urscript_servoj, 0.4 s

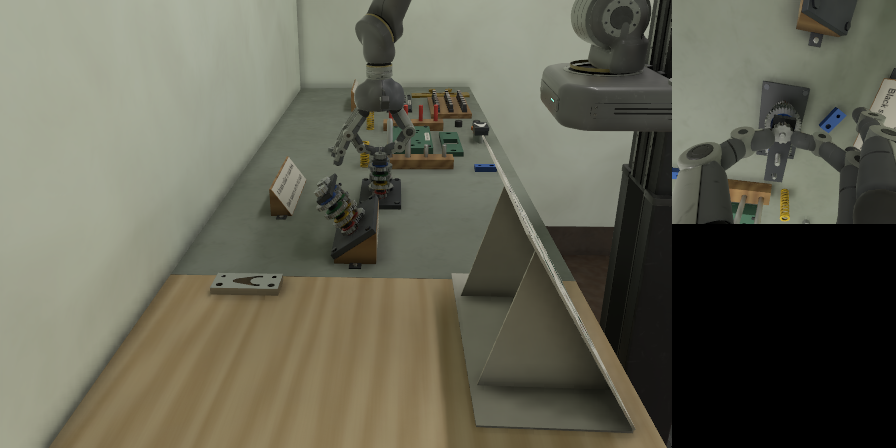R joints -5 36 -21 119 16 34 -51, 509 -101 123, 0 0 -100, 99 15 0, 18, tips 0 -23 159, 30 97 175, 0 18 160, -30 101 174. Torso joints 867. Base. Camera 411 1360 552, 13 -91 -38, -99 -13 -3
servoj([-0.0883, 0.6221, -0.3582, 2.0819, 0.2849, 0.5938, -0.8969])
rq_move(224)
set_thumb([0.000, -0.023, 0.159])
set_index([0.030, 0.097, 0.175])
set_middle([0.000, 0.018, 0.160])
set_ring([-0.030, 0.101, 0.174])
set_torso([0.867])
set_base([0.000, 0.000, 0.0000])

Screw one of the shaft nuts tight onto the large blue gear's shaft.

servoj([-0.2535, 0.6750, -0.5561, 2.0804, 0.4926, 0.6615, -0.3091])
rq_move(248)
set_thumb([0.000, -0.006, 0.148])
set_index([0.030, 0.094, 0.176])
set_middle([0.000, -0.007, 0.144])
set_ring([-0.030, 0.100, 0.175])
